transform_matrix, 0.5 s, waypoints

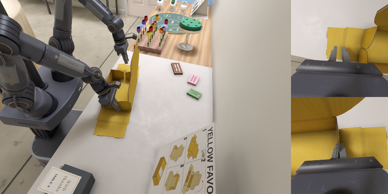R 471 -118 18, 47 0 -88, 1 -100 0, 3. L 449 214 74, 24 0 -97, 1 -100 0, 16. Base. Camera 633 -644 686, -4 68 -73, 99 11 6
right matrix: 0.884 0.008 0.468 0.471 0.007 -1.000 0.003 -0.118 0.468 0.000 -0.884 0.018; gripper: 0.003
left matrix: 0.972 0.012 0.235 0.449 0.012 -1.000 0.002 0.214 0.235 0.001 -0.972 0.074; gripper: 0.016
base: 0.000 0.000 0.000

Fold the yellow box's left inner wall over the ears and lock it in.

right matrix: 0.885 0.008 0.465 0.472 0.009 -1.000 -0.001 -0.118 0.465 0.005 -0.885 0.015; gripper: 0.000
left matrix: 1.000 0.013 -0.002 0.455 0.013 -1.000 0.000 0.295 -0.002 0.000 -1.000 0.029
